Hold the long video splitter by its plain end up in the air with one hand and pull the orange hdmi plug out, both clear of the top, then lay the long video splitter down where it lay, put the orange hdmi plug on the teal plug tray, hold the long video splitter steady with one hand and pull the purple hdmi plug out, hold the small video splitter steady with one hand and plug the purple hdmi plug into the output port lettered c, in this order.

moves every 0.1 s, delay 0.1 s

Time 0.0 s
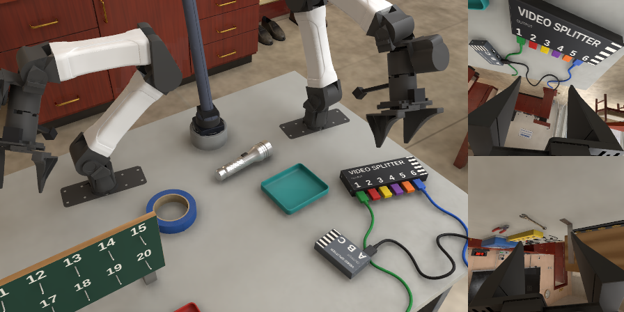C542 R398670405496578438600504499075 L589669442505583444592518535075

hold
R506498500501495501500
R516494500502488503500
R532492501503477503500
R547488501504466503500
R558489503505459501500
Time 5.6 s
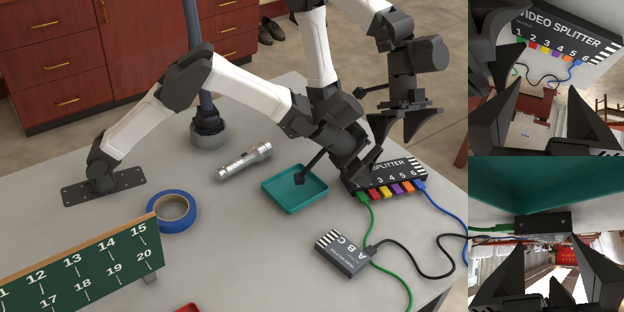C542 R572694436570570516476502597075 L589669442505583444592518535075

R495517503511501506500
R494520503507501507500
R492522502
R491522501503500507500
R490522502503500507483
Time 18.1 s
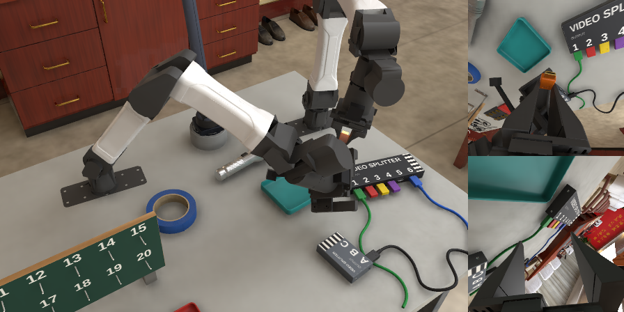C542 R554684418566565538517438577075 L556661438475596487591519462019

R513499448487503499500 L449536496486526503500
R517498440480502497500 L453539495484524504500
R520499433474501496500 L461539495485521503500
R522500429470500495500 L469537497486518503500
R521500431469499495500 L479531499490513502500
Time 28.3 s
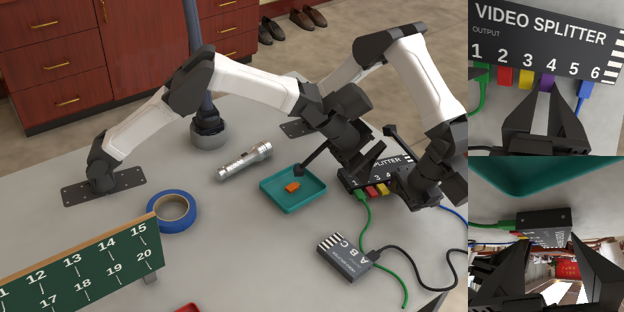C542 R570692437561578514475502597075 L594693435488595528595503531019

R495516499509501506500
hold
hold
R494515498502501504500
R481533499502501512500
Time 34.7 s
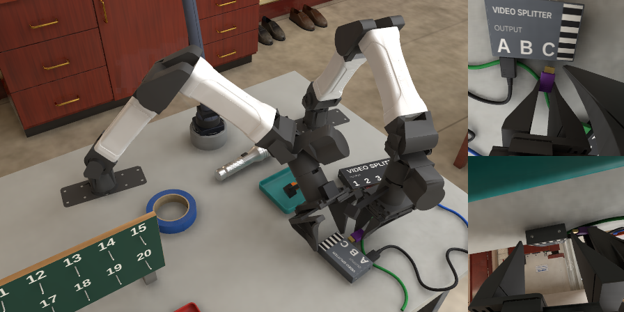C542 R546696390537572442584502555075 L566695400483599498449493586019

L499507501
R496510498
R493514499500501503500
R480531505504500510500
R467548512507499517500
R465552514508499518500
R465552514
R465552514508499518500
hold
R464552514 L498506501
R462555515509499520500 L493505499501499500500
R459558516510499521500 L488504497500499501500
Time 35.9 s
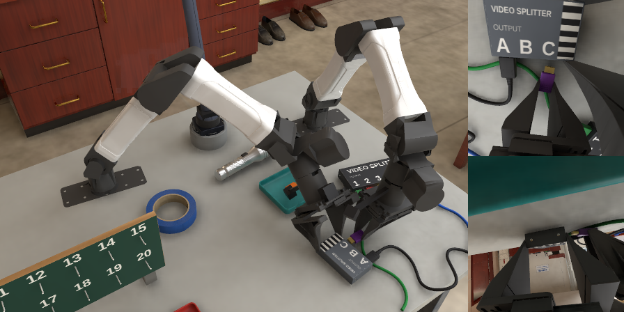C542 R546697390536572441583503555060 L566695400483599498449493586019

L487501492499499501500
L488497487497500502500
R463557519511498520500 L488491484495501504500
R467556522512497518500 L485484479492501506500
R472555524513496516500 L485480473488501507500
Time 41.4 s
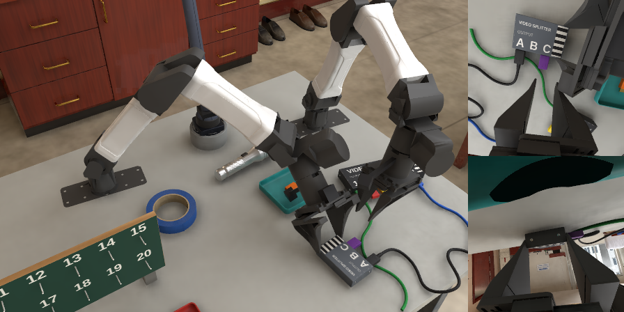C542 R546697389537571440584502555059 L566676400478597488438496578030

R490499512501495501500
R492499511
R495498510
hold
hold
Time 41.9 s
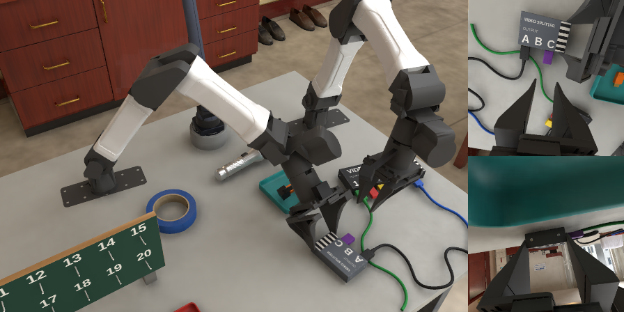C542 R544697391539571442582502558059 L566674402478597488437495578030

hold
R498498506501498501515
hold
hold
R498497505
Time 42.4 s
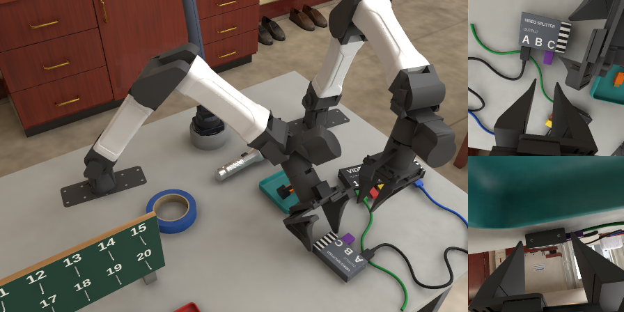C542 R543697392539571442582502558074 L566674402478597488437495578030

R500490504500498500500
R503477502500498499500
R497465502501500498500
R485456502503503497500
R476452506
R473453511500500498500
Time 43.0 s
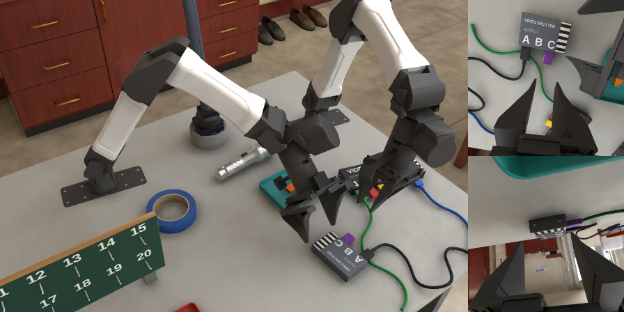C542 R540689392538573443582501557074 L566674402478597488437495578030

R473464513498498501500
R476478511498498503500
R482489509
R488495506499499503500
hold
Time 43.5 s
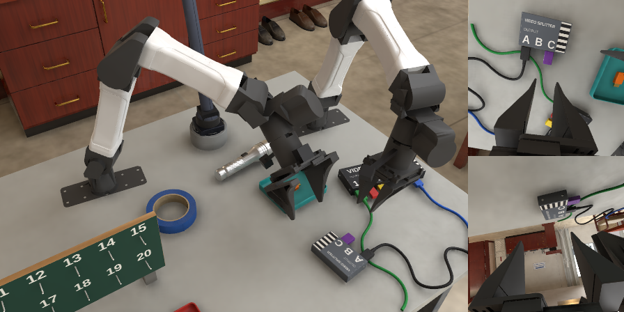C542 R532677396540571442581502558074 L566674402478597488437495578030

hold
hold
L515497494497501496476
L528501489495502494500
L545503483493503490500
L556506480492504487500
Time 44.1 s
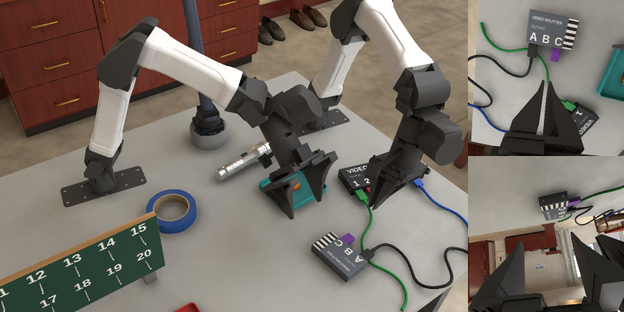C542 R532677396540571442581502558074 L571673400482597485438501579002

L563507480491506485500
L565508481491507484500
L567510480491507483500
L567513480492507482500
L563520482493506483500
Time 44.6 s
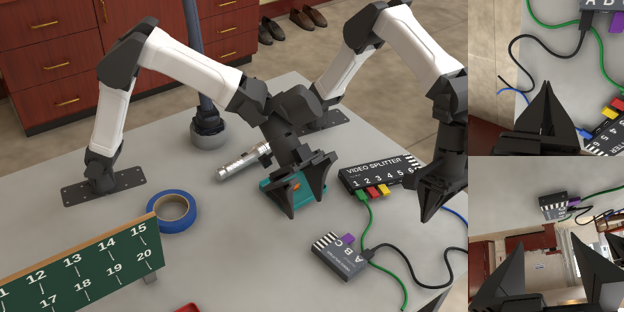C542 R532677396540571442581502558074 L597676392501596473448523582002

L557528485494506484500
L542540491497504489500
L525548497499503493500
L511546503
L504538505
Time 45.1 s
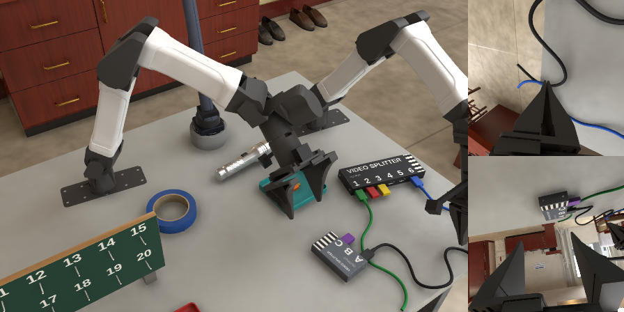C542 R532677396540571442581502558074 L615689387516593466459538583002

L501530503
L500525503
L500515504500500501500
L499504506499501500500
L498501511499501500500
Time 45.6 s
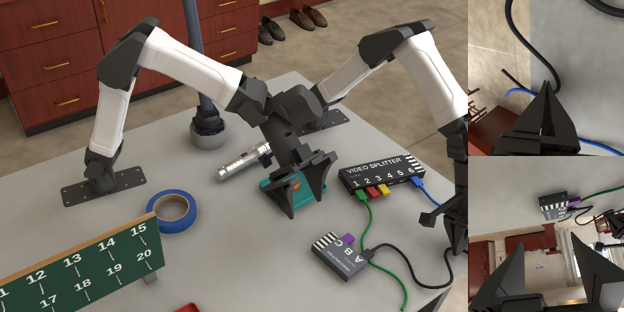C542 R532677396540571442581502558074 L615696387516592465460538583002

L497498516
L497495520499500500500
L496496522
L496496521
L496496520
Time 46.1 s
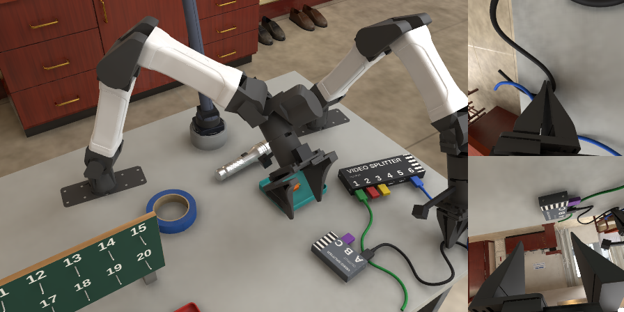C542 R532677396540572442581502558074 L613697394515593465460538583002

L496496521
L496497521499501500500
L497497518
L498496513
L497493510
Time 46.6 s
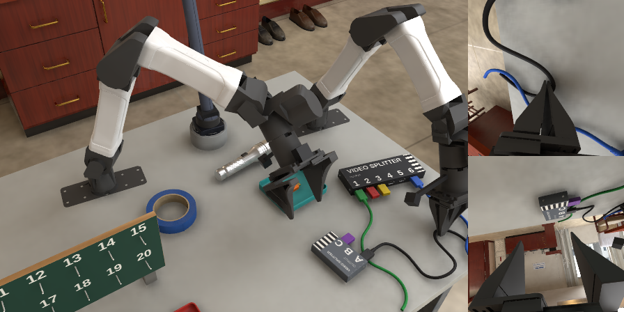C542 R532677396540572442581502558074 L612697401515592464460538583002

L496487509500500501500
L498473507499500500500
L499459506499500499538
L499447506498501499500
L499441506
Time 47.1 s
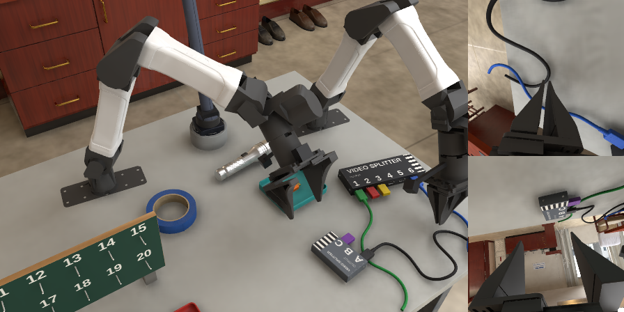C542 R532677396540572442581502558074 L610690405514593465460538583018

L499449507
L498462506
L499477504
hold
hold
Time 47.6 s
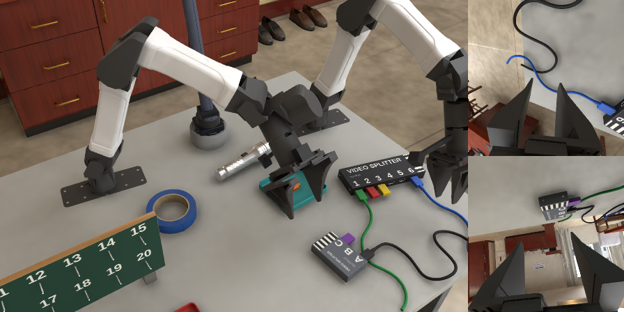C542 R532677396540572442581502558074 L610675407514592464460539583040

hold
L501490500
hold
hold
L501491499
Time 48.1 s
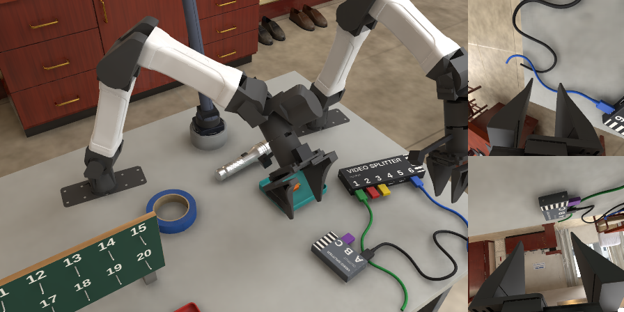C542 R532677396540572442581502558074 L610675407514592464460538583040

hold
hold
hold
hold
hold
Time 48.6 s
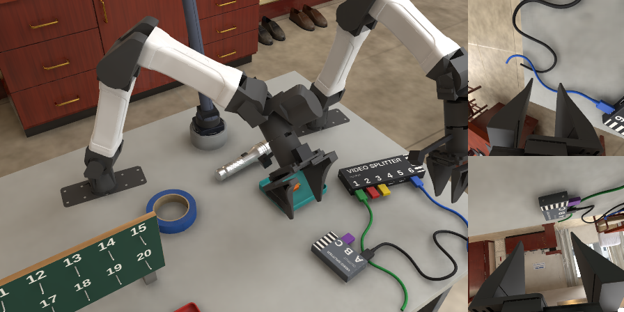C542 R532677396540572442581502558074 L610675407514592464460538583040

done
